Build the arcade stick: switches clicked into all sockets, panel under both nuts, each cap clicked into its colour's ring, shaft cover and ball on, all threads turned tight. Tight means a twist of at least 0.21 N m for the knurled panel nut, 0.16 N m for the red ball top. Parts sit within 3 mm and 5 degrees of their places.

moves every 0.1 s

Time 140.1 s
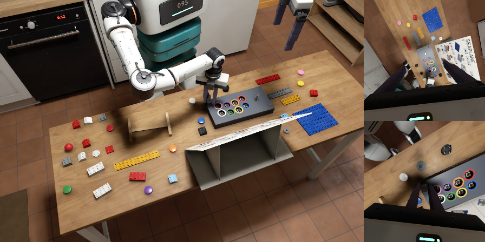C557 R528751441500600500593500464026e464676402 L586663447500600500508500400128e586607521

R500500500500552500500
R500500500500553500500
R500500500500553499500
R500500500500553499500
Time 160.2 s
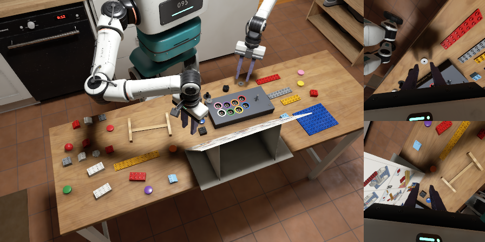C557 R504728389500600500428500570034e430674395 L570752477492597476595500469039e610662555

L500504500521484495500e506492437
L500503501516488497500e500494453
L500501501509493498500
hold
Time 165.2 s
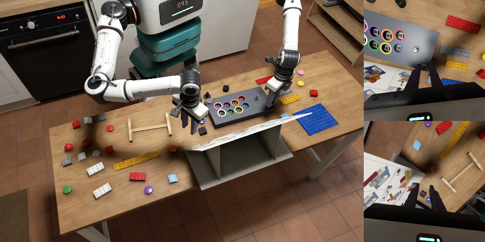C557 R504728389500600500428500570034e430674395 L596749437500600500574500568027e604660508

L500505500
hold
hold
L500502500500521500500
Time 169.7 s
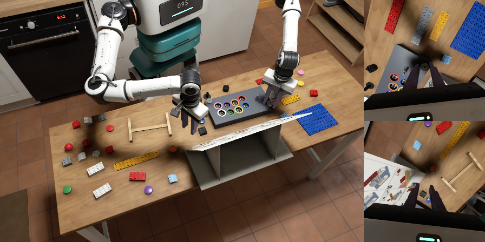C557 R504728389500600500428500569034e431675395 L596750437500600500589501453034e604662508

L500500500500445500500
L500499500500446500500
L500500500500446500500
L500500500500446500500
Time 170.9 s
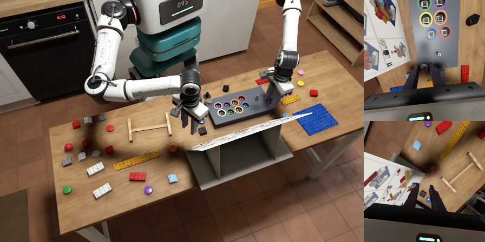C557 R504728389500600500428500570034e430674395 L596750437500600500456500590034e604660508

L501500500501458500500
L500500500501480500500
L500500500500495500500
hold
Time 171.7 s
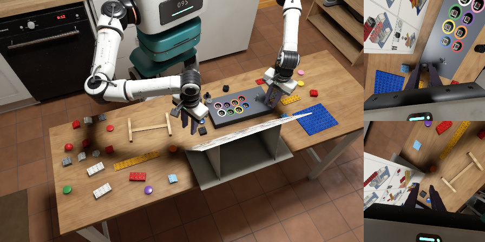C557 R504728389500600500428500570034e430674395 L596750437500600500425500566027e603659508

hold
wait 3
L500500500500524500500
L500500500500547500500
L500500500500553500500
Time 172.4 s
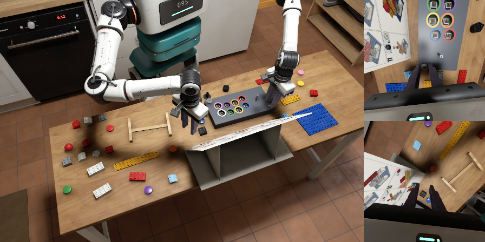C557 R504728389500600500428500569034e430674395 L596750437500600500462500593027e603659508

L500500500500554500500
L500500500500555501500
L500500499499555501500
L500500499499554500500e501499501
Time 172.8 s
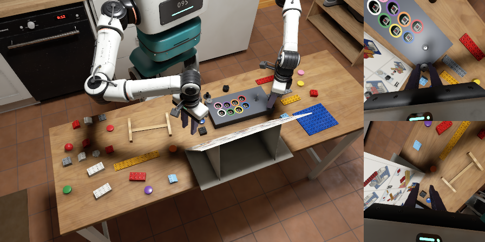C557 R504728389500600500428500569034e430674395 L596750437499600500543500590027e604661508

L500500499499554500500
L500500499499554500500
L500500499499554500500
L499500499499555500500
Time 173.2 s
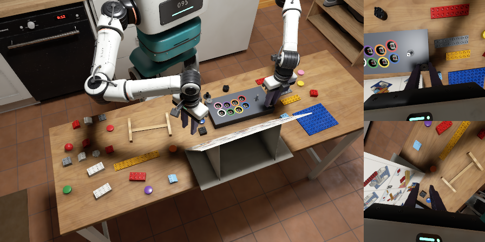C557 R504728389500600500428500570034e430674395 L597750437500600500596500529027e604661508

L499500499500555500500
L499500498500555500500e500498499
L499500498499555501500
L499500499499554501500
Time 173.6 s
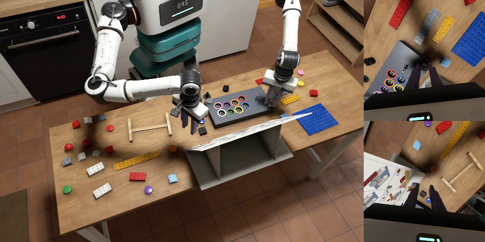C557 R504728389500600500428500569034e431675395 L597750437500600500590500457027e604661508

L499500499500554500500
L498500499500555500500
L498500499500555501500
L498500499500554501500
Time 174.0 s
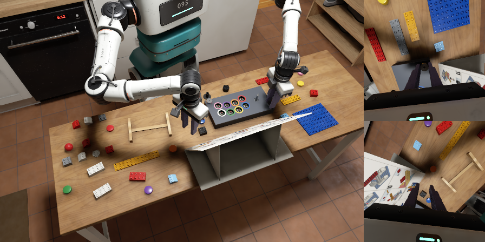C557 R504728389500600500428500569034e431675395 L597750437500600500519500402027e604662509

L498500499499554500500e500499499
L498500499499555501500
L498500499500555501500
L498500500500555500500
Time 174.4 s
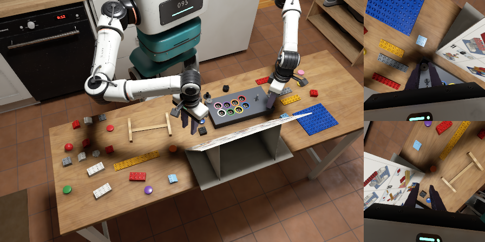C557 R504728389500600500428500569034e430674395 L597750437500600500440500420027e604662509

L498500500500555500500
L498500500500554500500
L498500500500550500500
L499500500500531500500e500499500
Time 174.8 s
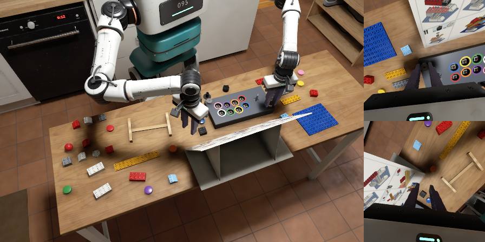C557 R504728389500600500428500569034e430674395 L597750437500600500401500484027e604663509

L499500500500511500500
hold
hold
L499500500500500501510
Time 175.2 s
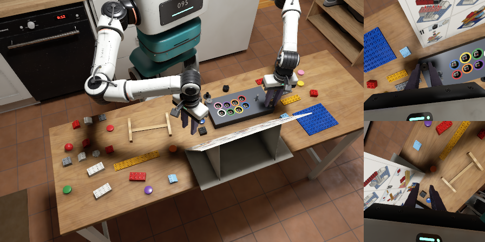C557 R504728389500600500428500570034e430674395 L597750437500600500401500488027e604663509

L499500500500500501508
L499500500500500500500
hold
L500500500500496500500
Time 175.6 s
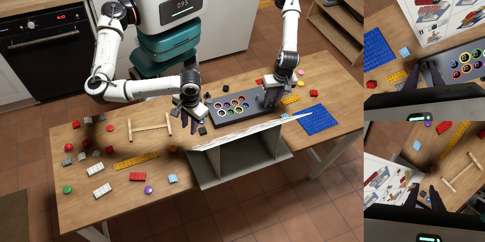C557 R504728389500600500428500570034e430674395 L596750437500600500401500487035e604663509

L500500500500477500500
L500500500500456500500
L500500500500447500500e500498500
L501500500500446500500
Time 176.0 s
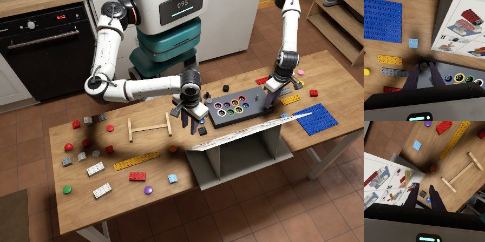C557 R504728389500600500428500570034e430674395 L596750437500600500429500430035e604663509

L500500500500446500500
L500500500500445501500
L500500500500445501500e500496500
L500500500500446500500
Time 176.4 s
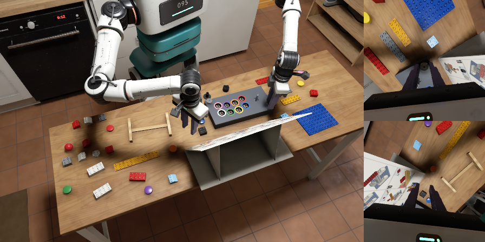C557 R504728389500600500428500569034e430674395 L596750437500600500505500400035e604662509

L500500500500446500500
L500500501500446500500
L501500500500446500500
L500500500500446500500
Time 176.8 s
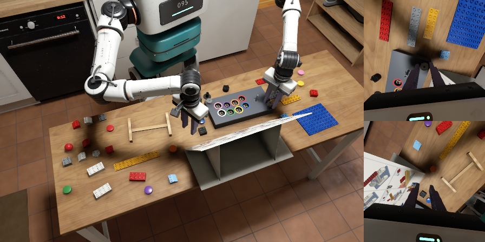C557 R504728389500600500428500569034e430674395 L596750437500600500577500436035e604662509

L500500500500445500500
L500500500500445500500e500496499
L500500500500446500500
L499500500500446501500
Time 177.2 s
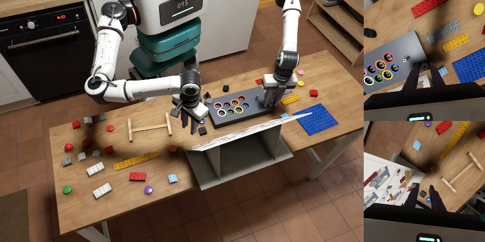C557 R504728389500600500428500570034e430675395 L596750437500600500599500514035e604661508

L500500500500446501500
L501500500500446500500
L500500500501446500500
L500500500501445500500
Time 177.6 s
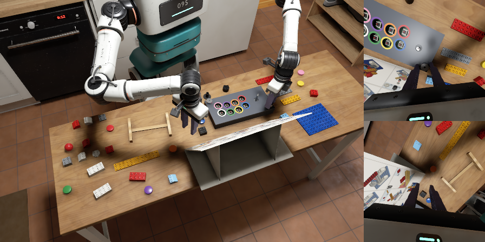C557 R504728389500600500428500570034e430675395 L596750437499600500556500583035e604661508

L500500500500445500500e500496498
L500500500500446499500
L500500500500446500500
L500500500500446500500
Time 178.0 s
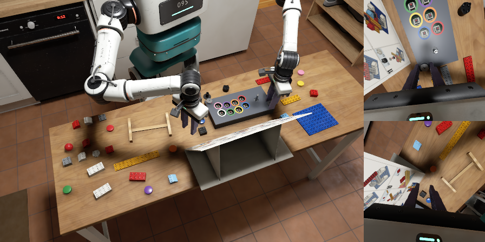C557 R504728389500600500428500569034e430674395 L596750437500600500476500597035e604660508

L500500500500446500500
L500500500501449500500
L500500500501468500500
L500500500
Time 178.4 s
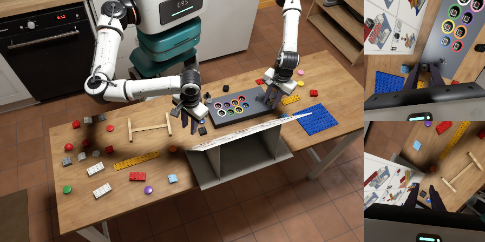C557 R504728389500600500428500569034e430674395 L596750437500600500425500567035e603660508

L500500500500499500500e499496500
L500500500500500500466
hold
L500500500
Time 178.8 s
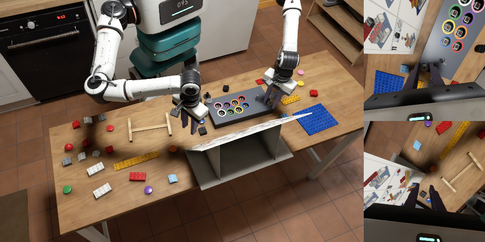C557 R504728389500600500428500569034e430674395 L596750437500600500425500566027e603659507

hold
hold
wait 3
L500500500500524500500
L500500500500547500500
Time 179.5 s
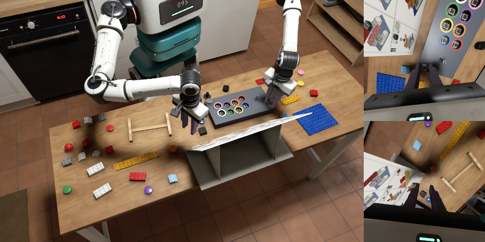C557 R504728389500600500428500570034e430674395 L596750437500600500436500577027e603659507

L500500500499553500500
L500500500499554500500
L500500500500555500500
L500500499500554500500
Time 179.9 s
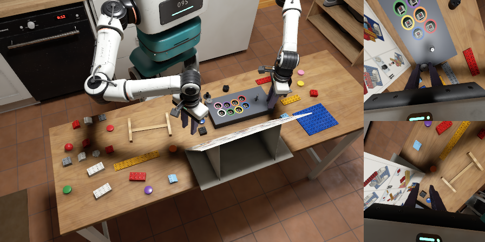C557 R504728389500600500428500569034e430674395 L596750437500600500514500599027e604660508

L500500499500554500500
Re500501500 L500500499499555500500e500499500
L500500499499555500500
L500500498500554500500
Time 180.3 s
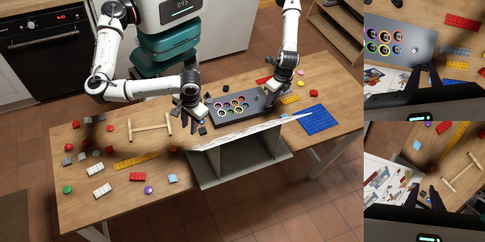C557 R504728389500600500428500570034e430674395 L596750437500600500583500556027e604661508

L500500498500554501500
L499500498499555501500
L499500498499555500500
L499500498499554500500
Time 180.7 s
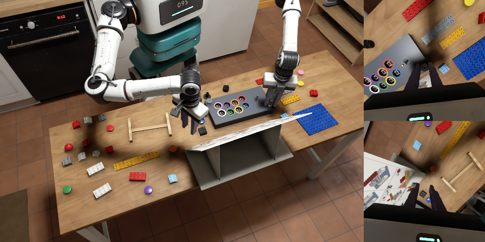C557 R504728389500600500428500569034e430674395 L597750437500600501597500477027e604662508

L499500498499554501500
L498500498499555501500e500498499
L498500498499555501500
L498500498500555500500
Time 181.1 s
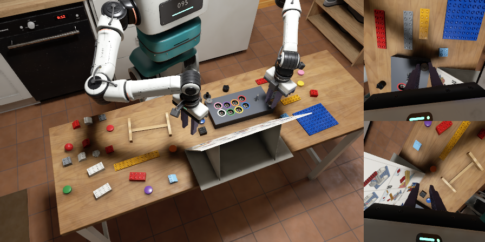C557 R504728389500600500428500570034e430675395 L597750437500600500548500412027e604662509

L498500499500554500500
L498500499500554501500
L498500499500555501500
L498500499500555501500
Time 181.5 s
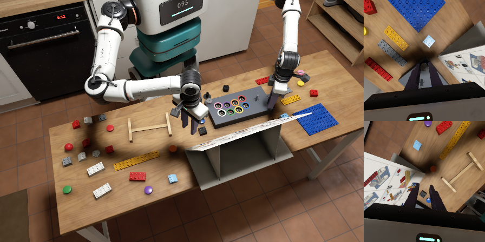C557 R504728389500600500428500570034e430675395 L597750437500600500477500403027e604663509

L498500500500555500500e500500500
L498500500499555500500
L498500500500554501500
L498500500500550501500
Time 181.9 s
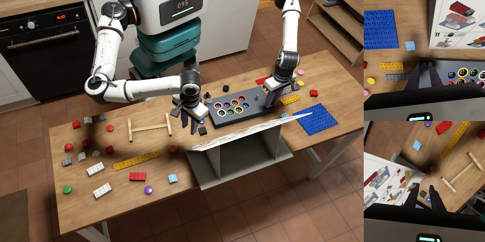C557 R504728389500600500428500570034e430675395 L597750437500600500408500461027e604663509

L498500500500531500500
L499500501500511500500
hold
hold
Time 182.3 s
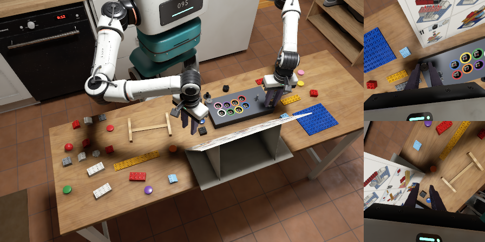C557 R504728389500600500428500570034e431675395 L597750437500600500401500488027e604664509

L499500501500500500510
L499500501500500500507
hold
L500500500
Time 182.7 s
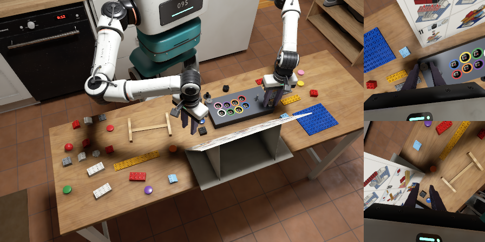C557 R504728389500600500428500569034e431675395 L596750437500600500401500489037e604664509

L500500500500495500500
L500500500500476500500e499495497
L500500500500456500500
L500501500500448500500
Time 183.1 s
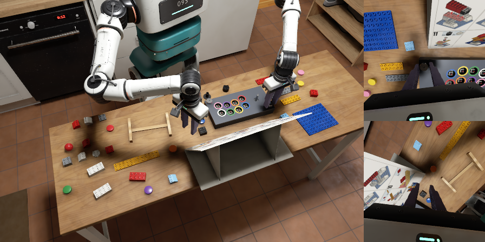C557 R504728389500600500428500569034e430674396 L596750437500600500416500446034e604662509

L500501500500446501500
L500499499500445501500
L500500500501445500500
L500500500500446500500
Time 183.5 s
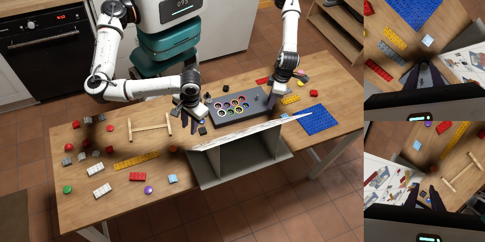C557 R504728389500600500428500570034e430674396 L596750437500600500484500401034e604663508

L500500500500446500500e500495499
L501500500500446500500
L500499500500446500500
L500500500500446500500
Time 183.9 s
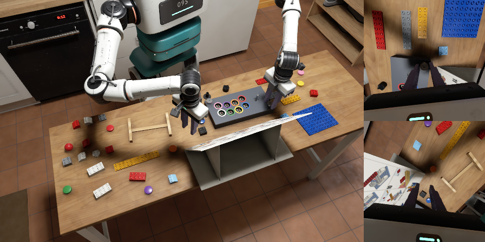C557 R504728389500600500428500570034e430674395 L596750437500600500562500422034e604662508

L500500500500445500500
L500500500500445500500
L500500500500446500500
L500500500500446500500
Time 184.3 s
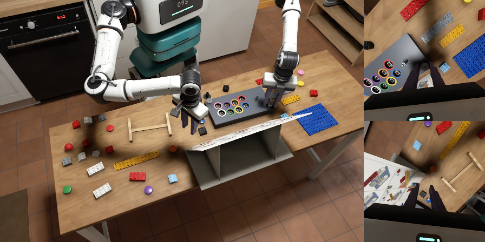C557 R504728389500600500428500570034e430674395 L596750437500600500600500494034e604662508

L500500500500446500500e500496499
L500500501500446500500
L500500500500446500500
L500500500500445500500
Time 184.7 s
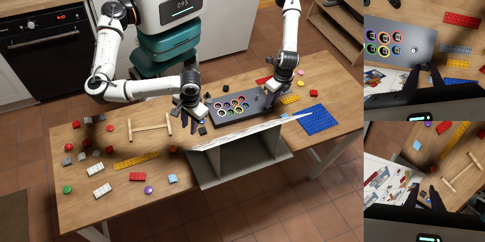C557 R504728389500600500428500570034e430675395 L596750437500600500572500570034e604661508

L500500500500445500500
L500500500500446500500
L500500500500446500500e500497498
L500500500500446501500
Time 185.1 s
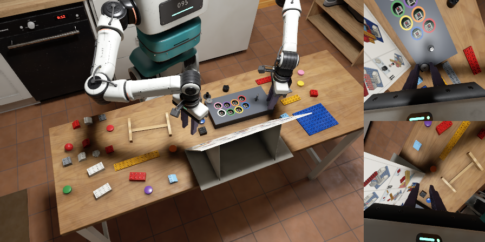C557 R504728389500600500428500569034e430674395 L596750437500600500496500600034e604660508

L500500500500446500500
L500500500501445500500
Re499500500 L500500500501449500500e499496498
L500500500500469500500
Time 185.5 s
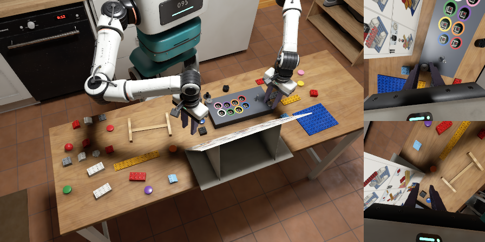C557 R504728389500600500428500569034e430674395 L596750437500600500428500569034e603659508

L500500500500490500500
L500500500
L500500500500500500466
hold
hold
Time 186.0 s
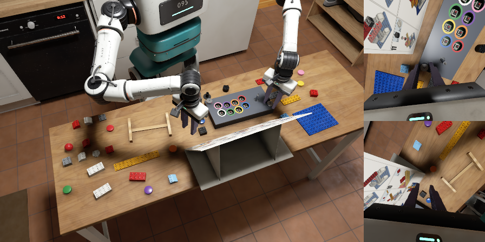C557 R504728389500600500428500570034e430674395 L596750437500600500425500566031e603659508

hold
hold
hold
L500500500500523500500
L500500500500547500500
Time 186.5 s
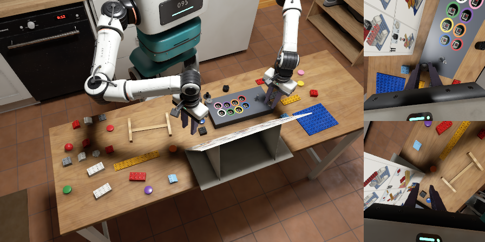C557 R504728389500600500428500569034e430674395 L596750437500600500436500577027e603659508

L500500500500554500500
L500500500500554500500
L500500500500554500500
L500500499500555500500
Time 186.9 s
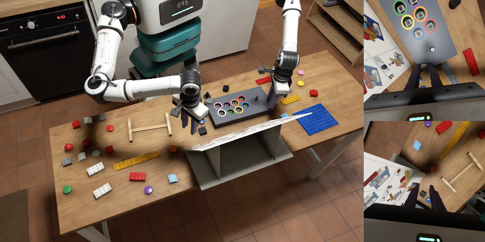C557 R504728389500600500428500569034e430674395 L596750437500600500513500599027e604661508

L500500499500555500500e500498499
L500500499500554500500
L500500499500554500500
L500500499499555500500
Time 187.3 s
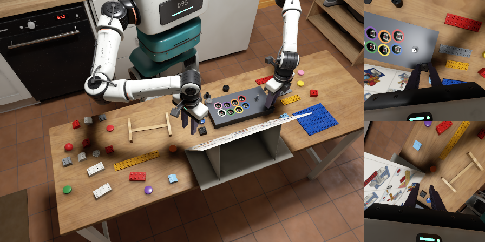C557 R504728389500600500428500569034e430674395 L596750437500600501582500557027e604661508

L499500499499555500500
L499500498500554501500
L499500498500554501500
L499500498499555500500
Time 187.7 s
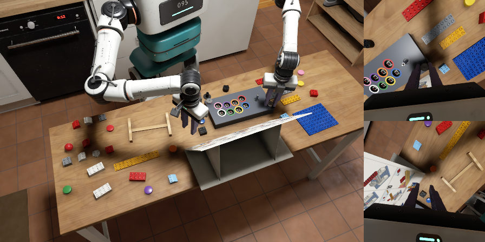C557 R504728389500600500428500569034e430674395 L597751437500600501597500477027e604662508

L499500499499555500500e500498499
L499500499499554501500
L499500499500554501500
L499500499500555500500
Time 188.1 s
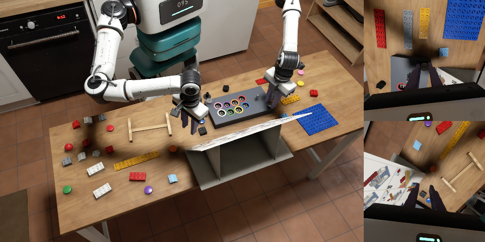C557 R504728389500600500428500569034e430674395 L597751437500600500548500412027e604662509

L499500499500555500500
L498500499500554500500
L498500499500554500500
L498500499500555501500
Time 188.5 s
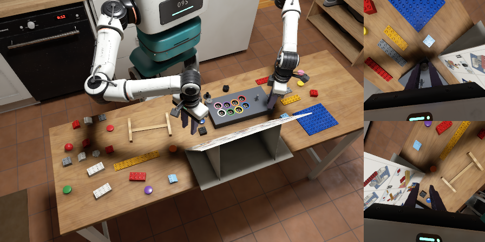C557 R504728389500600500428500569034e430674395 L597751437500600500467500405027e604663509

L499500499500555501500
L499500499500554500500e500497501
L499500500499554500500
L499500500500551500500
